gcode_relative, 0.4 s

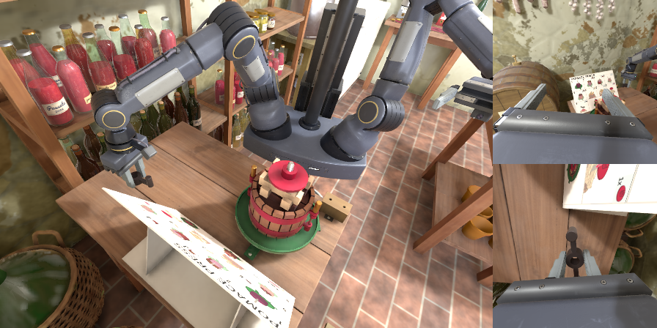R 516 -414 897, 0 0 -100, 100 -8 0, 32. L 332 277 1200, 82 -57 -7, -57 -81 -14, 110. Base. Camera 850 -16 1439, -67 -18 -72, -33 94 7

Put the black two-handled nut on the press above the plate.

T1 G91 G1 X-54.6 Y56.9 Z46.3 A0.0 B0.0 C0.0 S0.4
T2 G91 G1 X0.0 Y0.4 Z-0.1
